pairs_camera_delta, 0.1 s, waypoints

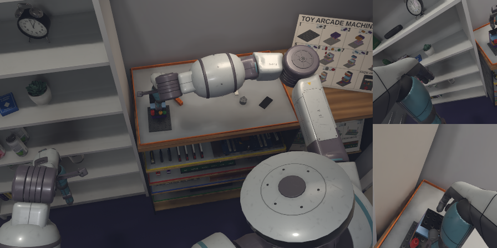R -120 -109 1369, -11 52 85, -13 -85 51, 29, tips 24 23 134, 24 92 136, 9 55 80. L -369 163 982, 0 55 83, 47 73 -49, 119, tips 21 14 152, 30 -130 154, 6 -130 154. Camera 1183, 0 -55 -83

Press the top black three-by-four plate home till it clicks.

R: position x=+0 y=-7 z=-13 rotation rx=+0.0 ry=+0.6 rz=-0.1 grip=-1 thumb thumb_x=+0 thumb_y=+1 thumb_z=+0 index index_x=+0 index_y=+1 index_z=+0 middle middle_x=+0 middle_y=-1 middle_z=+10 | L: position x=+0 y=+1 z=+0
